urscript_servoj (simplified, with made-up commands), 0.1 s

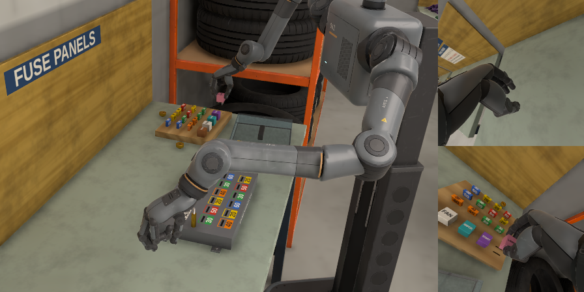R joints 48 114 -115 112 -26 -19 144, 357 -539 112, 0 -1 -100, 88 -48 0, 23, tips 16 27 123, 25 67 125, 6 67 124, -13 41 58. L joints 27 52 -24 80 40 -58 29, 667 436 168, -1 1 -100, -98 -17 1, 30, tips 17 -24 124, 26 -70 125, 6 -70 124, -13 -40 67. Torso joints 803. Base. Camera 739 1328 872, -18 -87 -46, -98 18 5
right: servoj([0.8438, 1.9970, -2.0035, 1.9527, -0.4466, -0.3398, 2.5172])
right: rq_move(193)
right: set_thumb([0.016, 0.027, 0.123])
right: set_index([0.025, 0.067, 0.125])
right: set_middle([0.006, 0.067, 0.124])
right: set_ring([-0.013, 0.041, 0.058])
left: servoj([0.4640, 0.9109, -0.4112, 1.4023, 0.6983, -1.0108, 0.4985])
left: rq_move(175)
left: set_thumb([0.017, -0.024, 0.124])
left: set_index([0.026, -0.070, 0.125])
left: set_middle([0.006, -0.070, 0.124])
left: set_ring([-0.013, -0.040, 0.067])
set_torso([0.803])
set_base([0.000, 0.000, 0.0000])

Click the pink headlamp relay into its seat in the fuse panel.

right: servoj([0.8358, 2.0424, -1.9156, 2.1290, -0.1588, -0.4331, 2.2255])
right: rq_move(232)
right: set_thumb([0.022, 0.067, 0.105])
right: set_index([0.023, 0.042, 0.116])
right: set_middle([0.006, 0.047, 0.115])
right: set_ring([-0.013, 0.042, 0.057])
left: servoj([0.4680, 0.9086, -0.4135, 1.3974, 0.6978, -1.0109, 0.4976])
left: rq_move(174)
left: set_thumb([0.017, -0.023, 0.124])
left: set_index([0.025, -0.071, 0.125])
set_base([0.000, 0.000, -0.0001])
